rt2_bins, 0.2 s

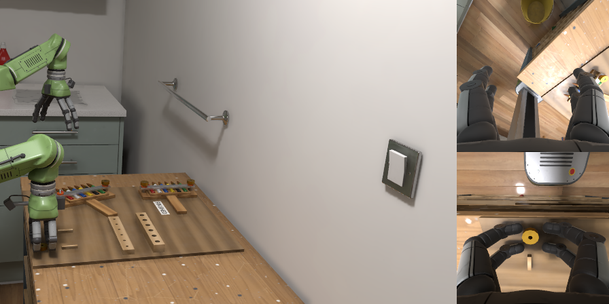R 335 -162 14, -1 0 -100, -3 100 0, 28, tips 18 -22 131, 18 22 131, -18 22 131, -18 -22 130. L 422 440 191, 0 0 -100, 68 -73 0, 126, tips 18 74 147, 18 -74 147, -18 -74 147, -18 74 147. Base. Camera 223 -1593 701, 37 89 -27, 93 -36 9

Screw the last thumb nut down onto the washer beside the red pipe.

0 128 128 125 128 128 128 199 128 128 128 128 128 128 128 128 128 128 128 128 128 128 128 128 128 128 0 128 128 128 128 128 128 128 128 128 128 128 128 128 128 128
